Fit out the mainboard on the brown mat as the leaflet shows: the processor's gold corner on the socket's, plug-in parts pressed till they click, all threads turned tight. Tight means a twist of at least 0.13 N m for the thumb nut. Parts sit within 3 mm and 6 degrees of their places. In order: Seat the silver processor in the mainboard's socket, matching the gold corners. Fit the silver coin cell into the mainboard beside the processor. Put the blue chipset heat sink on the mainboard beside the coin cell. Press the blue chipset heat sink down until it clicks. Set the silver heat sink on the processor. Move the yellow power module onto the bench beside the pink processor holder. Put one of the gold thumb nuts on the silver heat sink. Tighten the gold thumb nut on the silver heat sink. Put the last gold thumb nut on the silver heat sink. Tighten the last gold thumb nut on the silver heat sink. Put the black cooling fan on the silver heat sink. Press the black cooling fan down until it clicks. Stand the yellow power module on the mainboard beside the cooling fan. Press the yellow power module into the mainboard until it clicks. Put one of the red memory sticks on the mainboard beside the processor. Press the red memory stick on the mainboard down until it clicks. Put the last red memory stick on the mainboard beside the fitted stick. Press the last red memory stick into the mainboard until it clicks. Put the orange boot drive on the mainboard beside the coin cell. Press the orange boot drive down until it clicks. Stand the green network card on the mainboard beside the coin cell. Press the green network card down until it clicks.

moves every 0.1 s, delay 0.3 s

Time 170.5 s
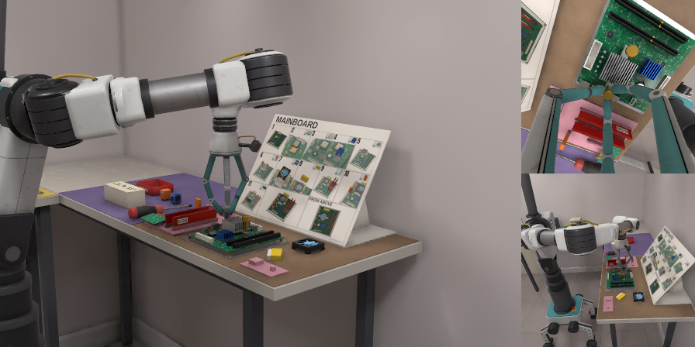C513 R481623659501600500414501448012t500488698i510505699m488506699e502534574

R498497500500577500500t500513496i482493493m517490493e499494500
R498498500500576500500t500504499i494497498m506496498
R498498500500572500500t500499500i501500500m499500500
R498498500500553500500t500499500m499500500
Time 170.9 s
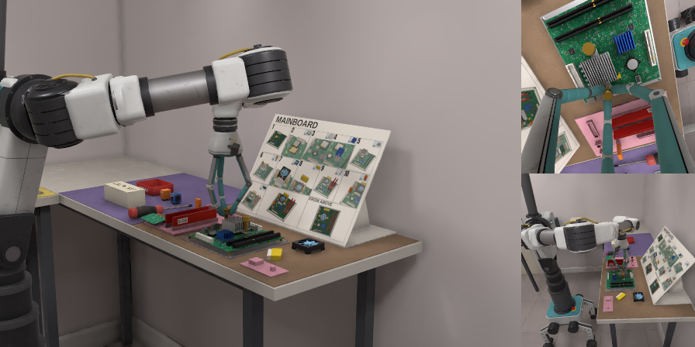C513 R481623659500600500404500528012t500488698i510506699m488506699e502532574

R499498500500531500500t500498500i501501500m499500500
R499498500500514500500t500498500i501501500m499500500
Rt500497499i502502499m498501499
Rt500499499
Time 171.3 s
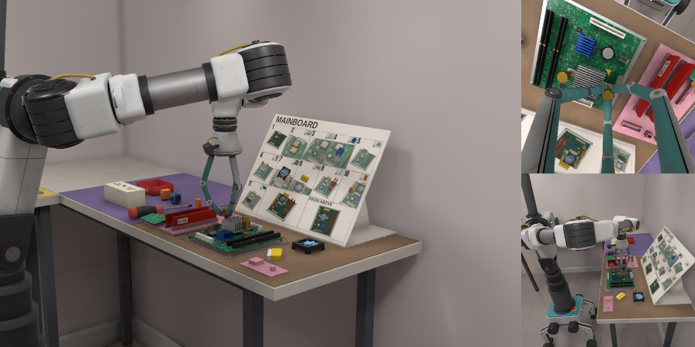C513 R480623659500600500450500587016t500486699i512506699m486507699e501530575

Rt500499500i503502500m499501500
R498499500500496500500t500499501m499501501
R498499500500477500500t500498501e500501501
R498499500500455500500t500498501
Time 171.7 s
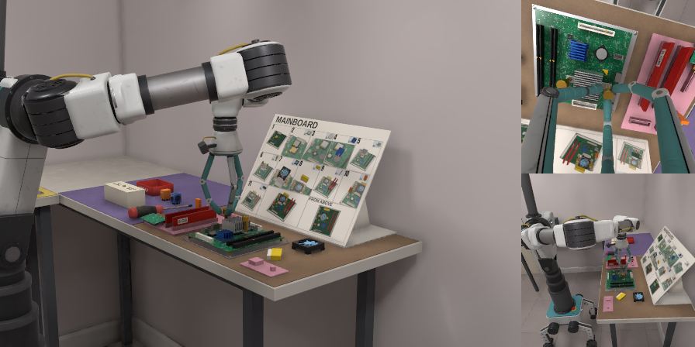C513 R481623659500600500461500592021t500483698i514508699m484508699e501530575

R499499500500437500500m500501500
R499499500500429500500
R499499500500425500500i501501500e501506499
R499499500500424500500
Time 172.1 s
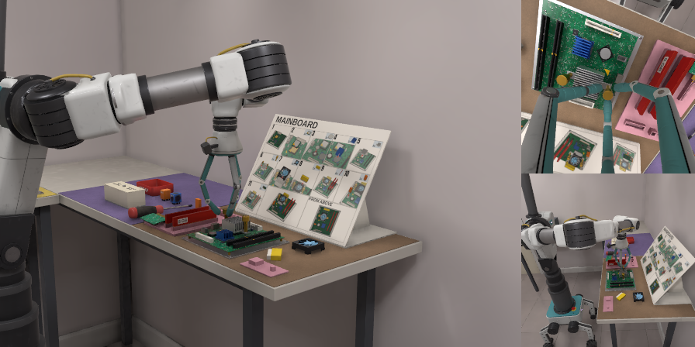C513 R480623659500600500444500583024t500482699i516509699m483509699e501530575

R498499500500424499500
R498499500500424499500
R499499500500424500500
R499498500500423500500e501505498
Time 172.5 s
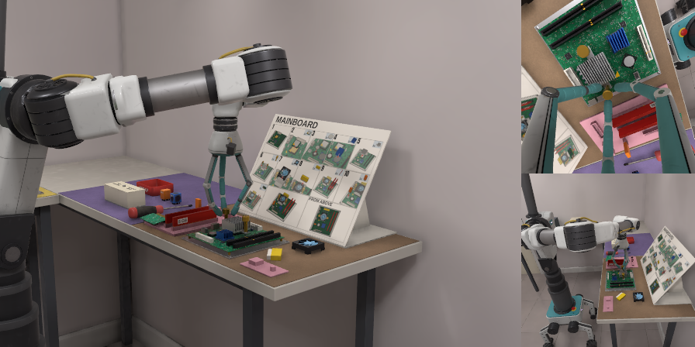C513 R481623659500600500402500519026t500481699i517510699m483510699e502532575

R499499500500423500500
R499499500501423500500
R498499500500424500500
R499499500500424500500
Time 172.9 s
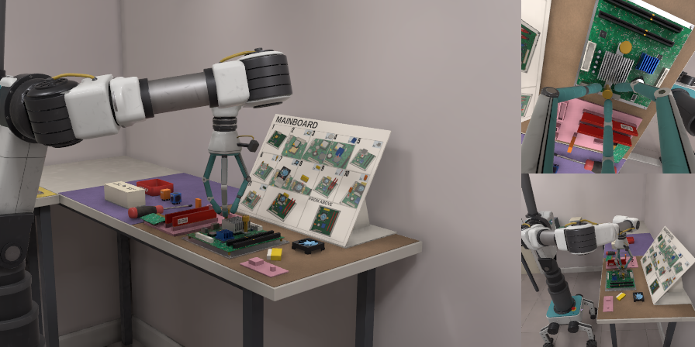C513 R480623659500600500419500441026t500481699i517510699m483510699e502534574

R498499500500424500500e501505498
R499499500500423500500
R499498500501423500500
R499498500501423500500
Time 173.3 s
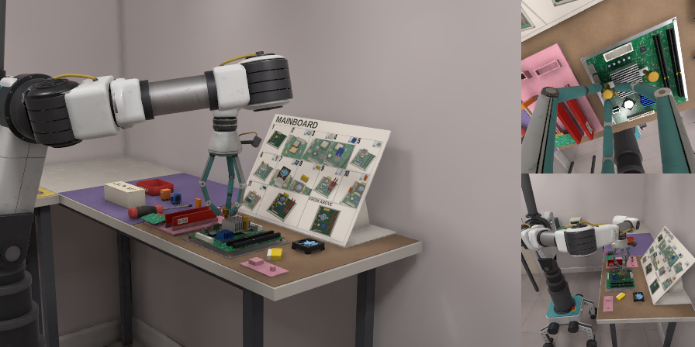C513 R481623659500600500489500401026t500481699i517510699m483510699e502536574

R499499500500424500500e501504498
R499499500500424500500
R498499500500424500500
R498499500500423500500
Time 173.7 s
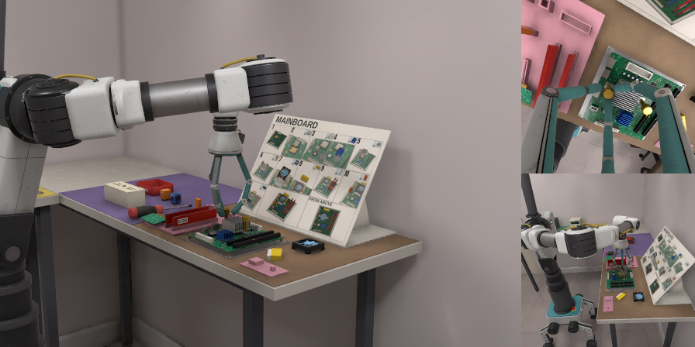C513 R481623659500600500566500425026t500481699i517510699m483510699e503538573

R499499500500423500500e500503500
R499499500500423500500
R499498501500424500500
R498499500500424500500t500503500i498499500m502499500
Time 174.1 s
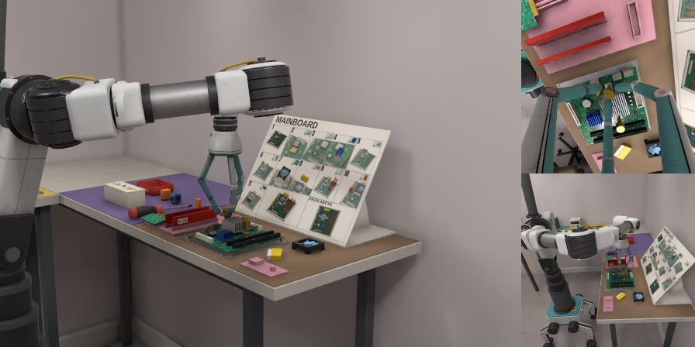C513 R480623659499600500600501498026t500481699i517510699m483510699e503539573

R498499500500424500500t500505500i497498500m504498500
R498499500500427500500t500505500i497498500e501504498
R498499500500447500500t500505500i497498500m504497500
R499498500500473500500i497498500m504497500
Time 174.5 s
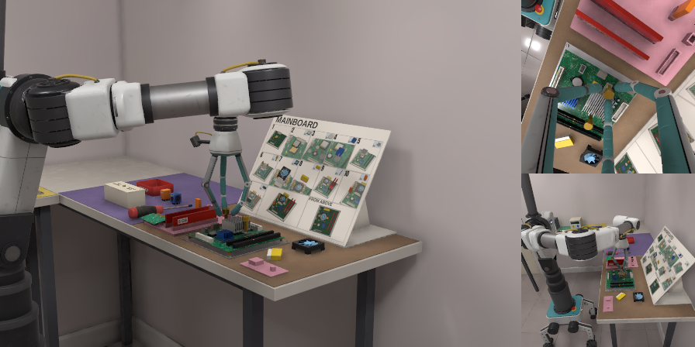C513 R481623659499600500569501572025t500482699i517510699m484509699e503540574

R499499500500510500500t500501500i497498501m501500500
R499499500500540500500t500504499i497498499m505498498
R499499500500561500500t500511496i488494495m514493494e500498497
R499499500500570500500t500515494i483492492m518489492
